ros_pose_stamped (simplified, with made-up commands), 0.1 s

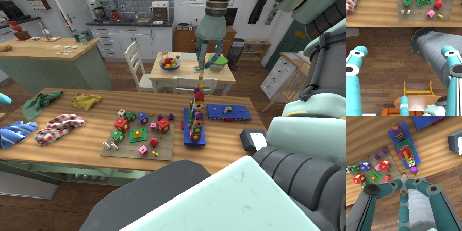R 439 -331 457, 1 1 -100, -99 -10 -1, 9, tips 0 -13 146, 11 5 146, -11 6 146. L 371 259 532, 0 0 -100, 0 -100 0, 142, tips 0 82 147, 71 -41 147, -71 -41 147. Base. Head -26 49. Camera 95 -34 670, 58 -28 -76, -44 -90 0
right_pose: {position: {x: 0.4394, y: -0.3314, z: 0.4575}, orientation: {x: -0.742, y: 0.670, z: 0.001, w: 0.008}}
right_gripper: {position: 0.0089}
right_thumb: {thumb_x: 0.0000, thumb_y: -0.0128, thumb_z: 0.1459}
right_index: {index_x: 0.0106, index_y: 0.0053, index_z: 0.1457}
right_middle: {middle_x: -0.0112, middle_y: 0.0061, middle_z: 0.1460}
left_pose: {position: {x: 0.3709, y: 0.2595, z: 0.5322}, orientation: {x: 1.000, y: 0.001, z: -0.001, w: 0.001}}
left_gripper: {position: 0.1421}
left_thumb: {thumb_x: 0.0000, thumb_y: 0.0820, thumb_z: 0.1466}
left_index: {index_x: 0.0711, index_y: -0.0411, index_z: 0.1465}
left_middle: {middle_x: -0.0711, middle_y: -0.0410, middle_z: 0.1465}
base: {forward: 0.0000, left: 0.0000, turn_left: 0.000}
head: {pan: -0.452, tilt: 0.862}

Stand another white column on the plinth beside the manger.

right_pose: {position: {x: 0.4324, y: -0.3920, z: 0.4544}, orientation: {x: -0.746, y: 0.666, z: -0.001, w: 0.004}}
right_gripper: {position: 0.0000}
right_thumb: {thumb_x: 0.0000, thumb_y: 0.0014, thumb_z: 0.1381}
right_index: {index_x: -0.0075, index_y: -0.0047, index_z: 0.1337}
right_middle: {middle_x: 0.0079, middle_y: -0.0050, middle_z: 0.1327}
left_pose: {position: {x: 0.3709, y: 0.2592, z: 0.5322}, orientation: {x: 1.000, y: 0.001, z: -0.001, w: 0.002}}
base: {forward: 0.0001, left: 0.0001, turn_left: 0.000}
head: {pan: -0.450, tilt: 0.862}
